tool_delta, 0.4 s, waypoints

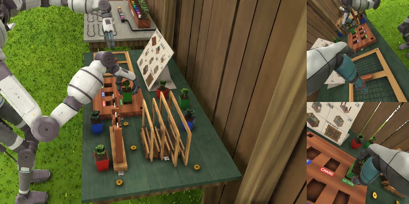R -121 831 1272, -1 100 1, 98 1 20, 49, tips 22 21 153, 34 90 154, 9 90 155. L -301 764 1807, 0 100 0, -37 0 93, 119, tips 22 14 152, 30 -130 154, 6 -130 154. Base. Camera 939, 2 58 82, 100 -3 0

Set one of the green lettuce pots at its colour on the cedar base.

R498502516500500498485t500510499i499496500m500495499 L500500500 B500500500
